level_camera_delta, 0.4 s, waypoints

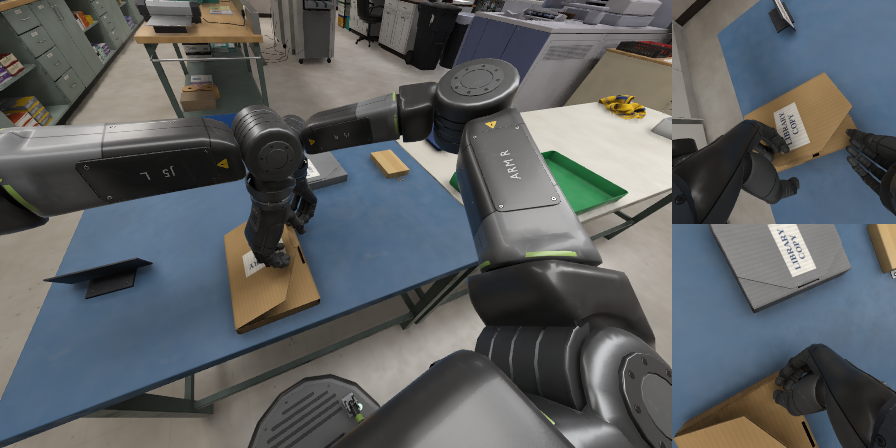R -107 444 393, -37 81 -46, 50 59 64, 4, tips 15 37 125, 21 56 125, 4 56 125, -13 57 122, -27 59 109. L -71 368 274, 44 85 30, 70 -53 47, 43, tips 15 -20 125, 21 -73 125, 4 -83 125, -12 -74 121, -28 -75 110. Base. Camera 491, 5 75 65, 100 -6 0

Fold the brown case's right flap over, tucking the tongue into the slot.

R503507498499500499509t500500500i501506503m499512504l500500500 L498502500500500500496t500500500i500501500m500508500r500500500l500500500 B500500500
